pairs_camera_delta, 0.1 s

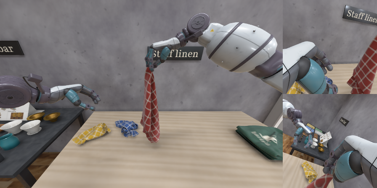R 59 -134 495, -32 84 44, -91 -40 8, 0, tips 20 66 147, 33 56 150, 5 70 155. L -237 47 470, 70 59 40, 3 54 -84, 40, tips 22 -28 153, 30 -89 154, 6 -89 154. Base. Head 0 23. Camera 1480, 0 -92 -39

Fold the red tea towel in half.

R: position x=+0 y=-1 z=+1 rotation rx=+0.3 ry=+2.8 rz=+1.8 thumb thumb_x=+6 thumb_y=+19 thumb_z=-12 index index_x=-5 index_y=-10 index_z=-6 middle middle_x=+2 middle_y=-14 middle_z=-7 | L: position x=-6 y=+15 z=+13 rotation rx=-5.7 ry=-0.5 rz=-3.8 grip=-1 thumb thumb_x=+0 thumb_y=+0 thumb_z=+0 index index_x=+0 index_y=+0 index_z=+0 middle middle_x=+0 middle_y=+0 middle_z=+0 | base forward=+0 left=+0 turn_left=+0.0
